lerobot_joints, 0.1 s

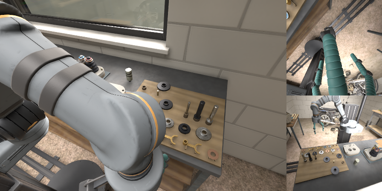R joints 81 6 24 97 -19 69 -107, 98 -522 121, 0 0 -100, 0 -100 0, 128. Torso joints 721. Base. Camera 26 -585 557, 63 33 -70, 42 -90 -4
{"j1.pos": 81.5, "j2.pos": 6.3, "j3.pos": 24.2, "j4.pos": 97.0, "j5.pos": -19.0, "j6.pos": 69.1, "j7.pos": -106.8, "grip.pos": 100, "t1.pos": 721.5, "forward.pos": 0.0, "left.pos": 0.0, "turn_left.pos": 0.0}

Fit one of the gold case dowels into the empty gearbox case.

{"j1.pos": 80.2, "j2.pos": 6.2, "j3.pos": 23.6, "j4.pos": 98.2, "j5.pos": -18.8, "j6.pos": 68.3, "j7.pos": -105.1, "grip.pos": 69, "t1.pos": 721.5, "forward.pos": 0.0, "left.pos": 0.0, "turn_left.pos": 0.0}
